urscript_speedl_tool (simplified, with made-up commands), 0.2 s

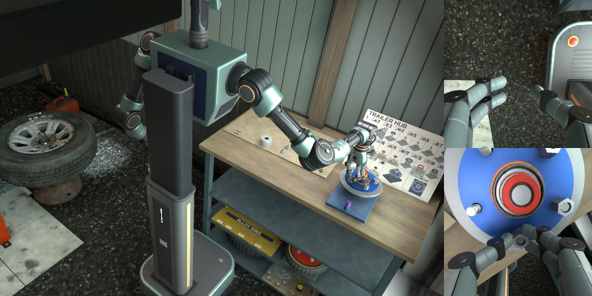R 627 1046 1170, 2 100 -8, 32 -8 -94, 10, tips 0 -13 145, 12 12 146, -12 15 146. L -283 1369 1473, -11 99 6, 73 12 -67, 30, tips 0 24 145, 12 -23 147, -12 -23 147. Base. Camera 2028, 4 62 79, 100 -6 0

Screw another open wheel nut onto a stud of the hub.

right: speedl(in_tool([0.002, 0.002, 0.001, 0.03, -0.17, 2.10]), a=5)
right: rq_move(255)
right: set_thumb([0.000, 0.000, 0.000])
right: set_index([0.000, 0.000, 0.000])
right: set_middle([0.000, 0.000, 0.000])
left: speedl(in_tool([0.000, 0.000, 0.000, 0.00, 0.00, 0.00]), a=5)
left: rq_move(195)
left: set_thumb([0.000, 0.000, 0.000])
left: set_index([0.000, 0.000, 0.000])
left: set_middle([0.000, 0.000, 0.000])
set_base([0.000, 0.000, 0.00])
